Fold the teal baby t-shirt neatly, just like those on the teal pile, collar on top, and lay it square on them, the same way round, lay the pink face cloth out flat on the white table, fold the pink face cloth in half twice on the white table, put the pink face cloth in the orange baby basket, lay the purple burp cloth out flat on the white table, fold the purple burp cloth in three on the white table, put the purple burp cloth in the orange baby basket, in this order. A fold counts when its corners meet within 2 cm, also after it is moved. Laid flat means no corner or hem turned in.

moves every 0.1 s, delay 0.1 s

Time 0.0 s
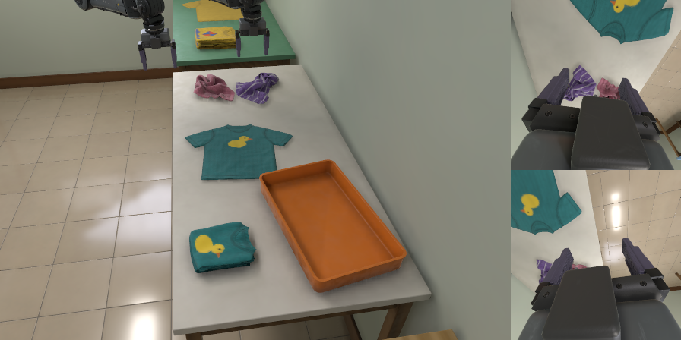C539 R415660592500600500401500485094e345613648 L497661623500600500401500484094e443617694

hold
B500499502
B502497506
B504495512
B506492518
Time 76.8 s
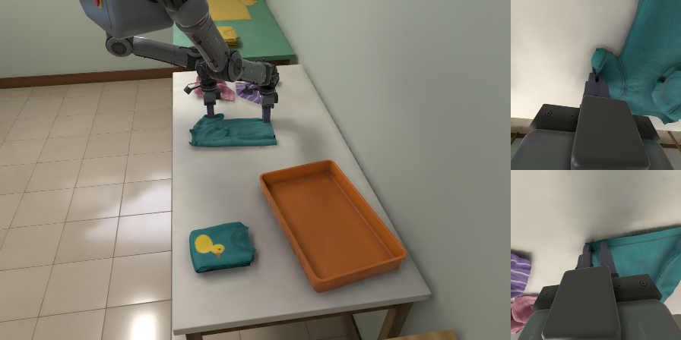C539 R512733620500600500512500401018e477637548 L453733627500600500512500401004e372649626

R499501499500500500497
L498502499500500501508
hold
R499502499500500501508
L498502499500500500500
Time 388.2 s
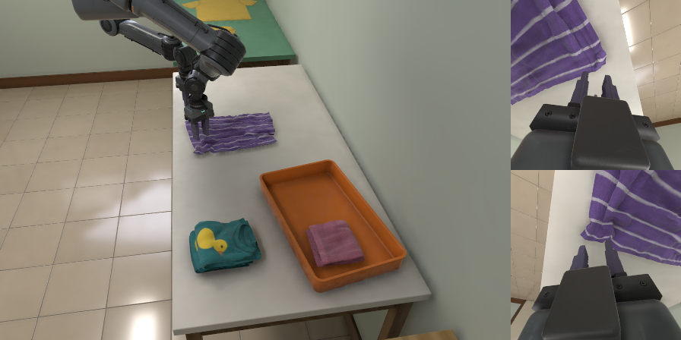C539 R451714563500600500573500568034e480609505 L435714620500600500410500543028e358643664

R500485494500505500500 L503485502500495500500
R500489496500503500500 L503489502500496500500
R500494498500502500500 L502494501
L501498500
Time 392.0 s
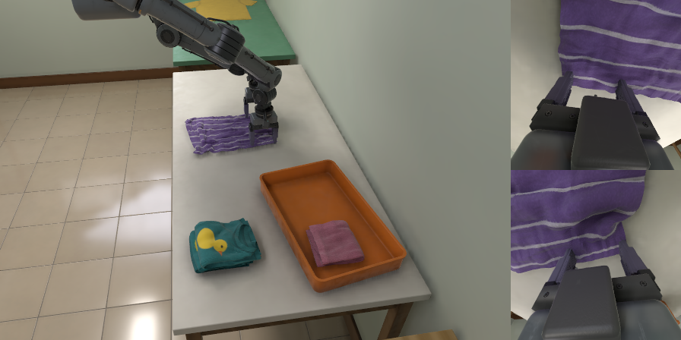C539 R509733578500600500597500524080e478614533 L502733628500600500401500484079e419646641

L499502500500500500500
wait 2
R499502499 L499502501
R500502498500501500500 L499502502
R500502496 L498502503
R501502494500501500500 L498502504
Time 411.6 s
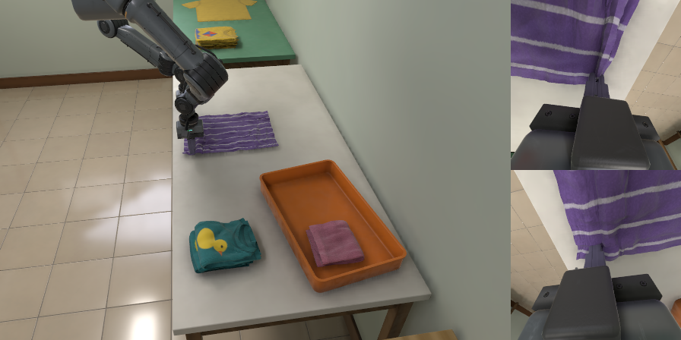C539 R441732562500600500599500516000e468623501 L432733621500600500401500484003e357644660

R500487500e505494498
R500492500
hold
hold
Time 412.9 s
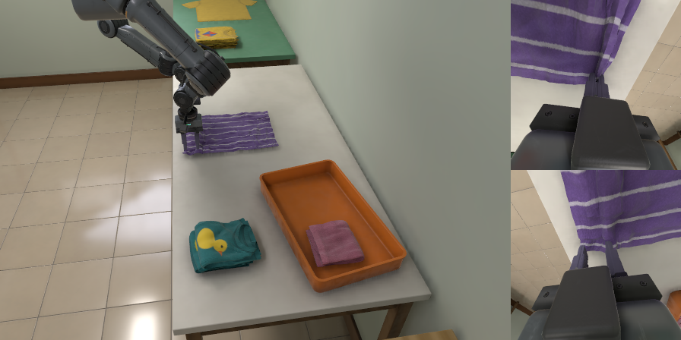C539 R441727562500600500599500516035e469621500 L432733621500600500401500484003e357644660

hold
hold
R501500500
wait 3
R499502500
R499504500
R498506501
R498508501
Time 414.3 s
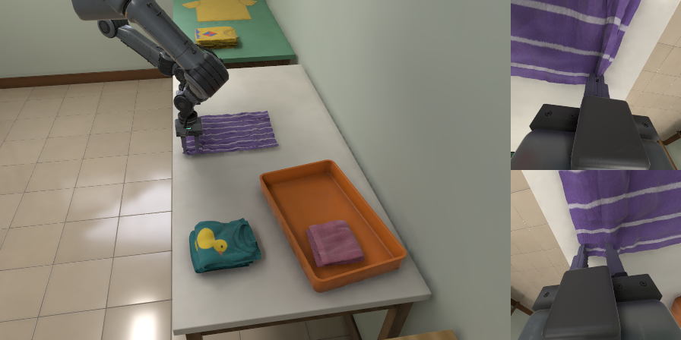C539 R440731562499600499599501516035e468623501 L432733621500600500401500484003e357644660

R500505500
R500503500
hold
hold
R500503500500500500497
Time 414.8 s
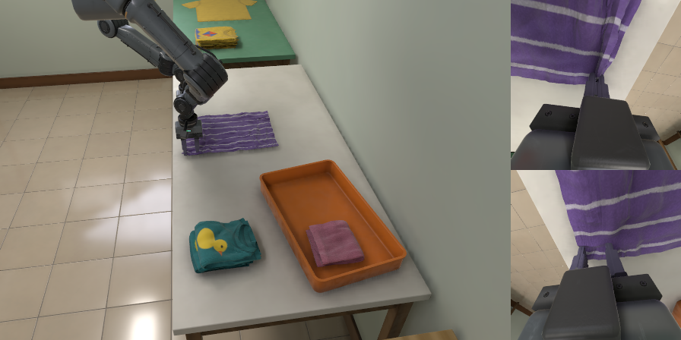C539 R440733562499600499599501516035e467624502 L432733621500600500401500484003e357644660

hold
hold
R500503500501500501508
hold
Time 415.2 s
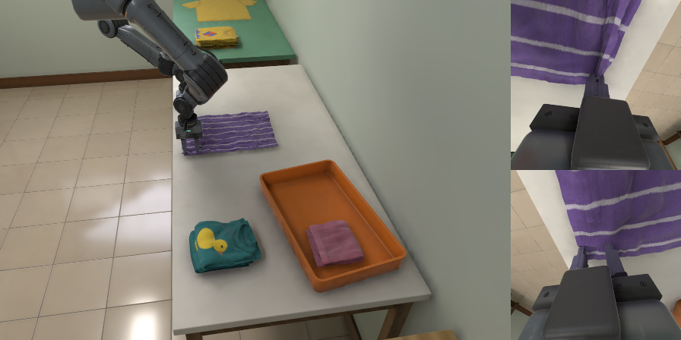C539 R440733562500600500599500516032e467624502 L432733621500600500401500484003e357644660

R500503499500500500497
hold
hold
R500503500500500501508
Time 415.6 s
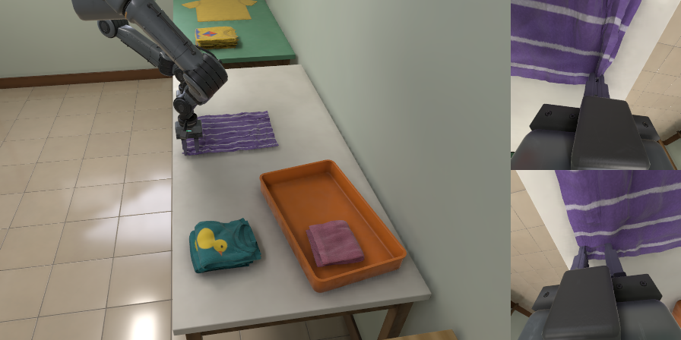C539 R440733562500600500599500516033e467624502 L432733621500600500401500484003e357644660

hold
R499503499500500500497
hold
R500503499500500501500
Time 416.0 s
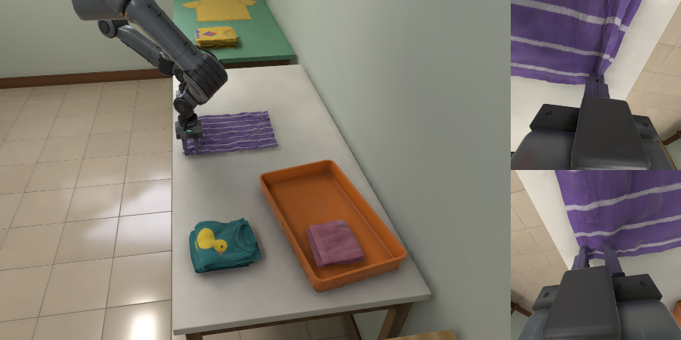C539 R440733562500600500599500516030e467624502 L432733621500600500401500484003e357644660

R500503499500500501508
R499503499500500501497
hold
hold
R499503499500500500508
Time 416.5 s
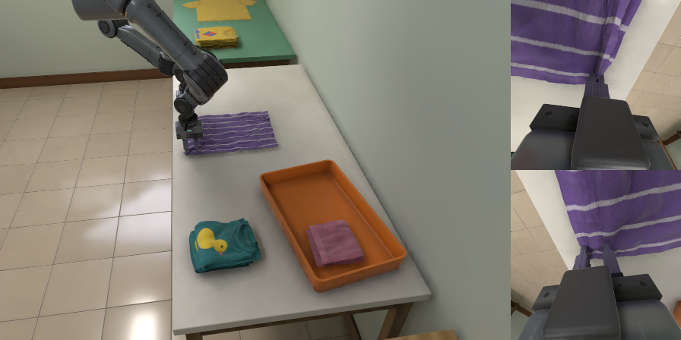C539 R440733562499600500599501516027e467624501 L432733621500600500401500484003e357644660

R499503499500500500497
hold
hold
R499503499499500501496
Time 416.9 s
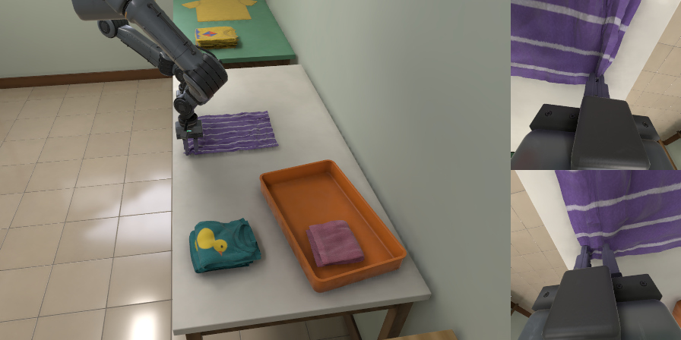C539 R440733562500600500599500516025e467624501 L432733621500600500401500484003e357644660

hold
R499503499500500500497
hold
R499503499500500501497
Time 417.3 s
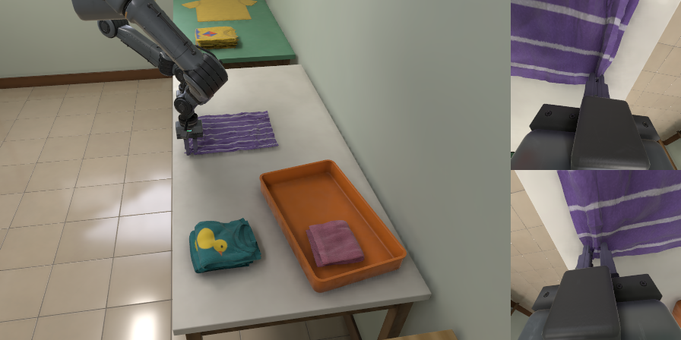C539 R441733562500600500599500516019e467624502 L432733621500600500401500484003e357644660

hold
R499503499500500500497
hold
R499503499500500501497
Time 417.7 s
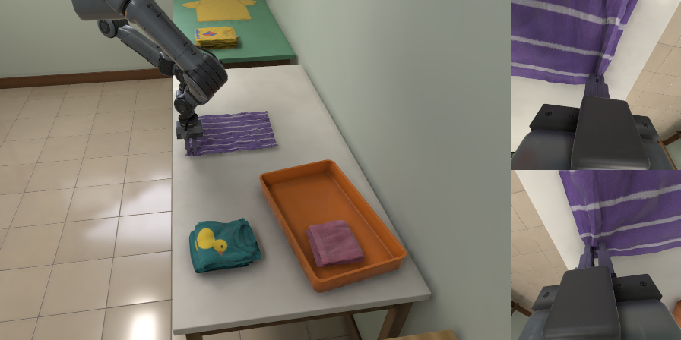C539 R441733562500600500599500516013e467624501 L432733621500600500401500484003e357644660

hold
R499503499499500500497
hold
R499503499500500500497
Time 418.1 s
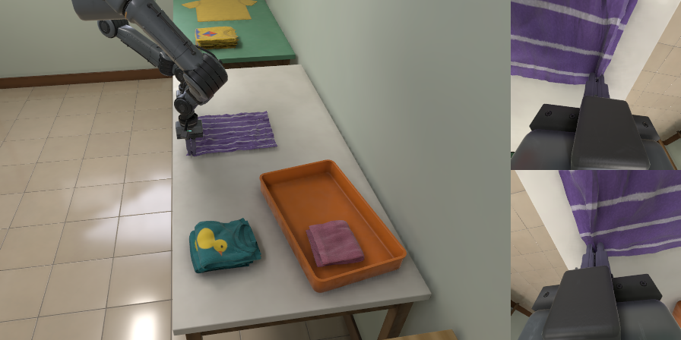C539 R441733562499600500599501516006e467624502 L432733621500600500401500484003e357644660

hold
hold
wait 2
R499501499500500501506 L500501501501500500497
R499499499 L500499501501500501500
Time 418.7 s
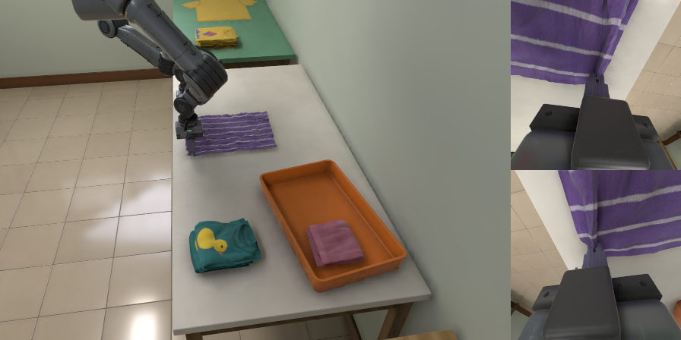C539 R440733562500600500599500516003e467624501 L432733621500600500401500484003e357644660

R499497499499500501500 L500497501
R500496500499500502500 L500496500499500501506
R501495501e504496502 L500495501499500502500
R502494500500500501500 L501494500500500502500
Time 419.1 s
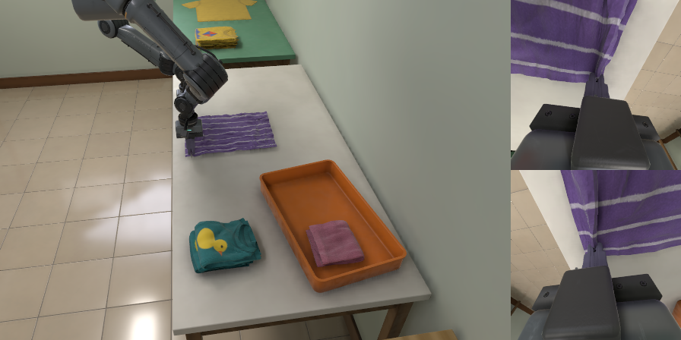C539 R440732562498600499599503516003e467623501 L432732622499600500401499484002e357644660

R502493500500500502500 L502493500500500502500
R503492500500500502500 L503492501500500502500
R504490501499500502500 L503491500500500502500
R505489501499500503500 L504490500500500503500
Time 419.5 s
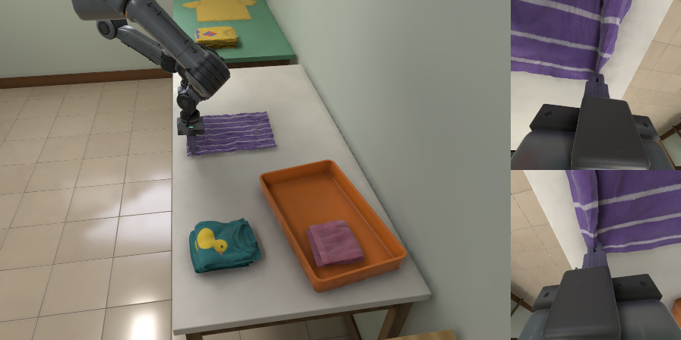C539 R441729562495600499599505516003e469621501 L433729622495600499401495484003e357644657

R506488501499500504500 L506488501499500504500
R508486500499500505500 L508486501499500505500
R511484501499500506500 L511484502499500507500
R515483503499500507500 L515482503499500507500
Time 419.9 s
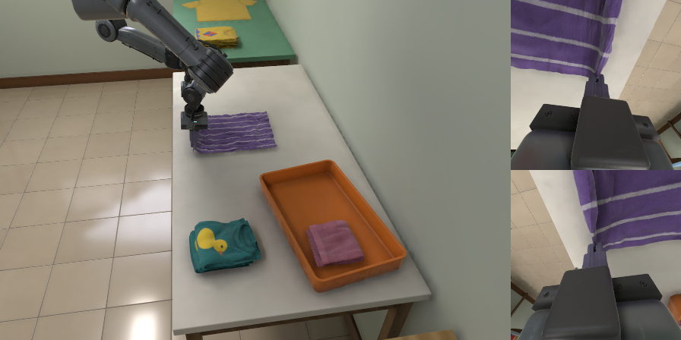C539 R444723563489599498598511516003e471619501 L435724622490599498402489485003e358645652

R517484503499500508500 L518484502499500507500
R518487503499500508500 L519488503500500507500
R520490503499500507500 L520491503499500507500
R521493504499500507500e510490510 L521492504499500507500
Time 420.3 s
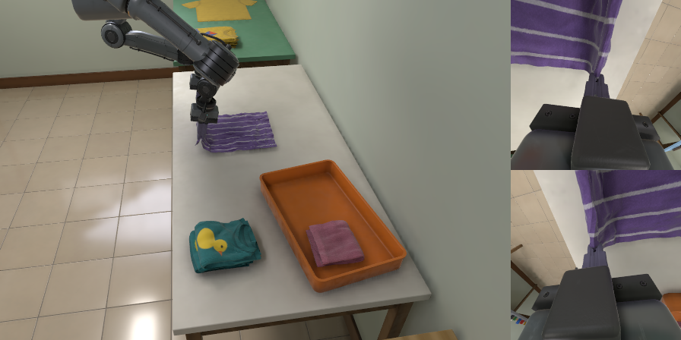C539 R451716564478598497596522515003e475614502 L443717623479598497403479485003e367648643

R521496504499500506500 L522495504499500507500
R522499504499500506500 L522499504499500507500
R521504503498500507500 L521504503499500507500
R520508503499500507500 L520507503500500506500
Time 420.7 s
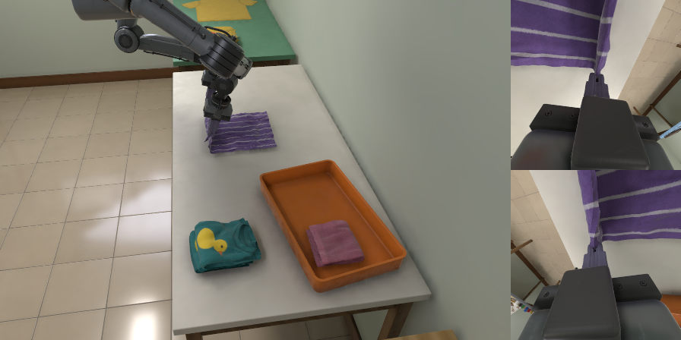C539 R460714565469595495594532515003e479611506 L452715625468595495406468485003e380651637

R519509504499500505500 L519509503500500505500
R518510503499500505500 L518511503499500505500
R516513503499500505500 L517512503499500505500
R515514502499500504500 L515513503499499505500
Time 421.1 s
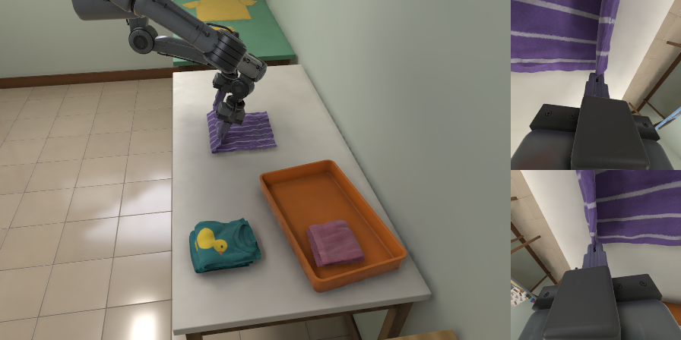C539 R469718567460591494590541514003e480612515 L461719626460591494410459486003e394651636

R511513502499500503500 L512513502499500504500
R508512501500500503500 L509511501500500503500
R506510501500500502500 L506509501
R506507501500500501500 L505508501500500501500
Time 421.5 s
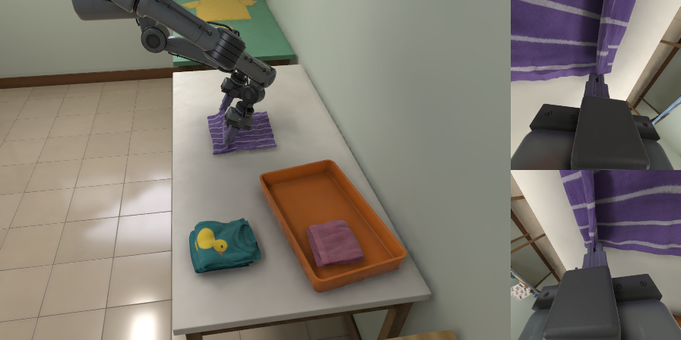C539 R474724568454589493588546514003e479614525 L466724627454588493413453486003e405649636

R504506500 L504507501
R503506500500500501500 L504506500
R502505500 L502505500
R501504501 L501504501499500501500
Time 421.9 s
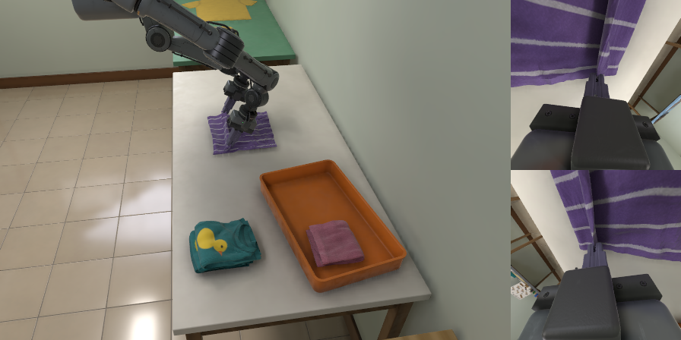C539 R476727568453588493587548514003e477616531 L468727627453588493413453486003e409648637

R501504500499500501500 L501503500
R501503500 L501503499
hold
R500501499
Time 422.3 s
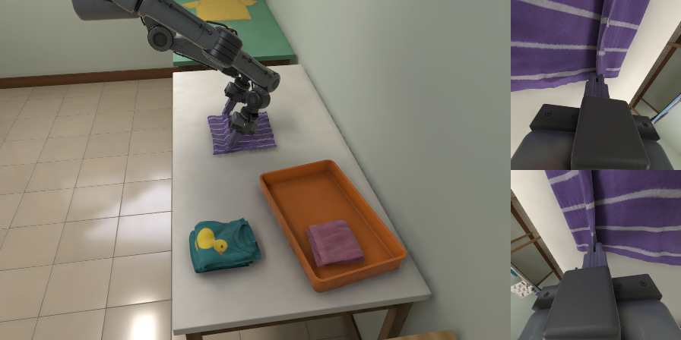C539 R477729568452587492586549513003e477616533 L469729627452588492414452486003e411648637

hold
R500500500
L500500501
R500500500
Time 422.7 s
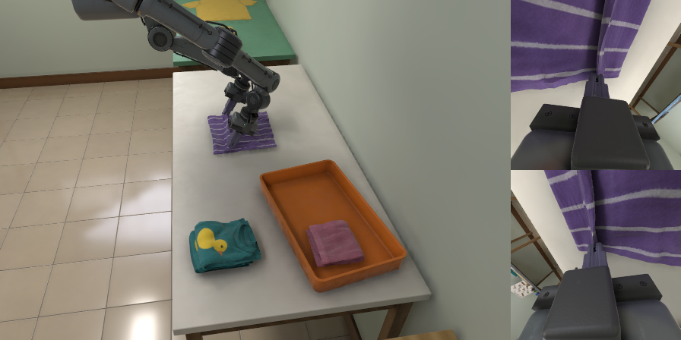C539 R477729568452587492586549513003e476617533 L469729627452588492414452486003e411648637

R499502500 L501501500
R498503500 L503503500
R497504499 L503504500
R497503499 L503504501
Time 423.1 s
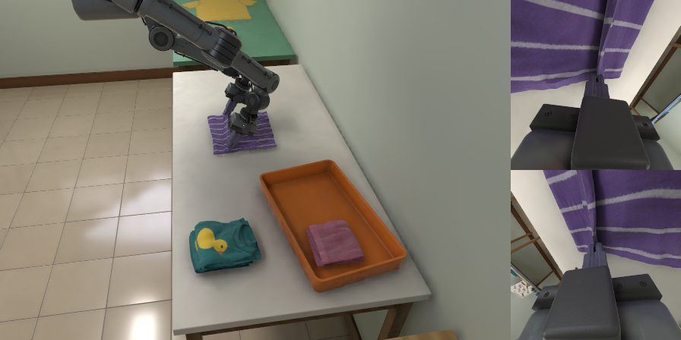C539 R476730568452587492586549513003e476617534 L470730628452588492414452486003e412648637

R497503500 L502503500
hold
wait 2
R500501500500500500516 L500501501500500500516
hold
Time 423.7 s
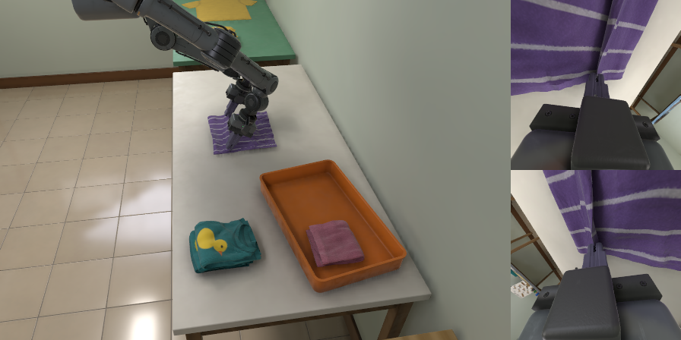C539 R475731568452587492586549513003e476618534 L470731628452588492414452486003e413647637

hold
R500500500
hold
hold
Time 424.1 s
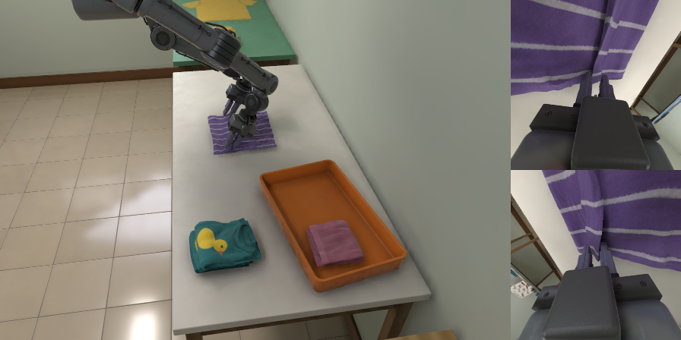C539 R475731568452587492586549513019e475618534 L470731628452588492414452486019e413647637

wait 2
L500499500
R500499500
hold
R500499500 L500499499
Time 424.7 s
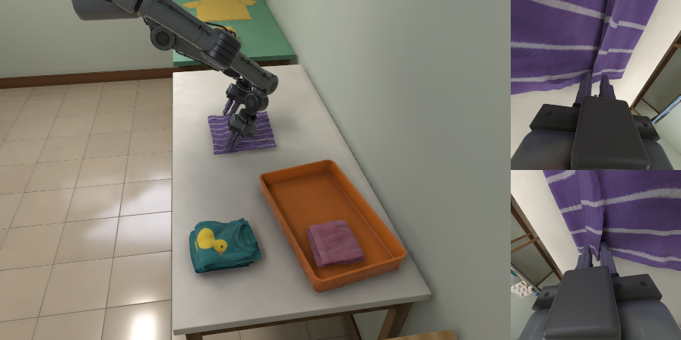C539 R475731568452587492586549513019e476618534 L470731628452588492414452486019e413647637

R500498500 L500498500
R502496500501500498500 L502496500501500498500
R505494500501500496500 L504494501501500496500
R509490501501500495500 L507490500501500495500
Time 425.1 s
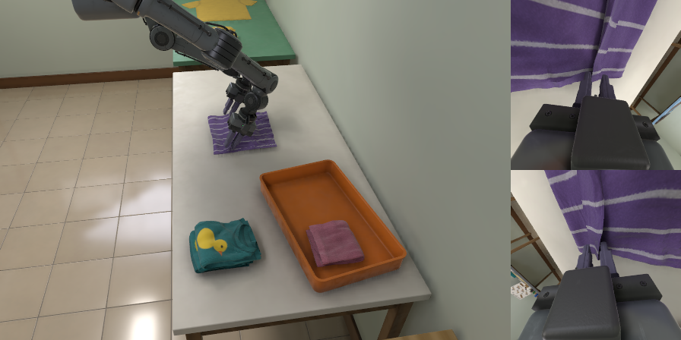C539 R476729568454588493587547514019e476617532 L471729628454589493413454486019e412648637

R513487503501500494500 L511487502501500494500
R515487502501500491500 L514487503501500491500
R516488502502500488500 L514488502502500489500
R516488502502500488500 L513489501502500488500
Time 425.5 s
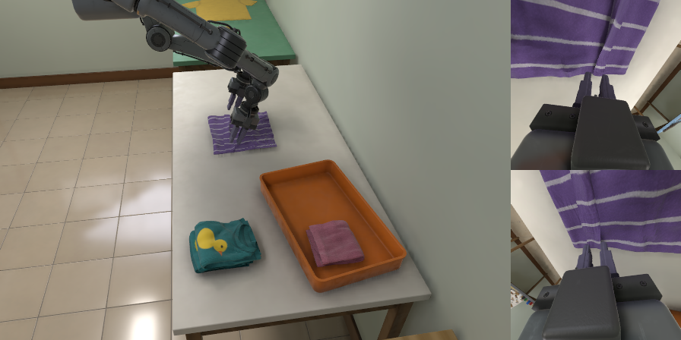C539 R482724569465593494592536514019e480613524 L476724629465594495408465485019e409649638

R517489503502500488500 L514489502502500488500
R518490504502500490500 L514491503501500490500
R515492502501500491500 L513492503501500491500
R514493502501500492500 L511493502501500493500
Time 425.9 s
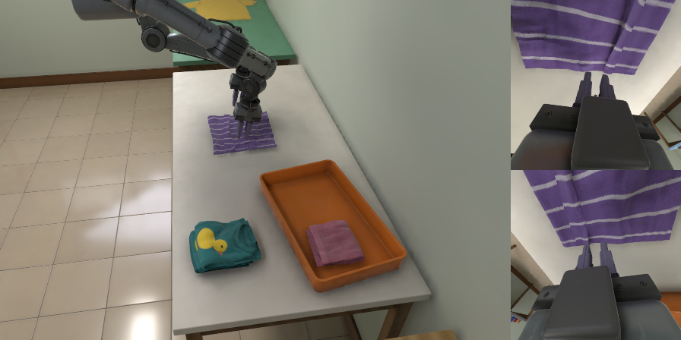C539 R489719570481598497597519515019e482609516 L482719630481598497403481484019e404650640

R511494502501500494500e504492496 L509494501501500494500
R510495502501500495500 L508495501501500495500
R508496502501500496500 L506496501501500496500
R504498500
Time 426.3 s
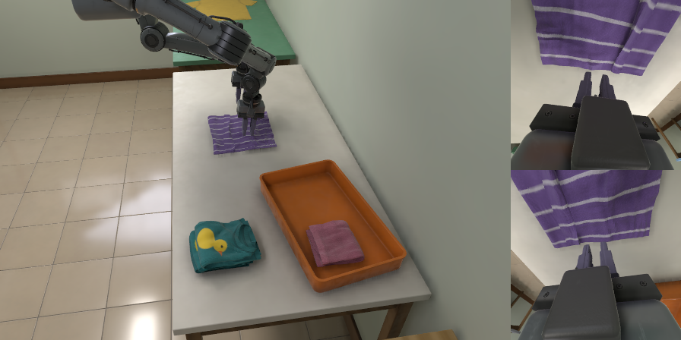C539 R494717571490599498598510515019e483606514 L486717630490599499402490484019e402650642

L501499500500500499500
hold
hold
R494501500500500499481 L495501499500500500481
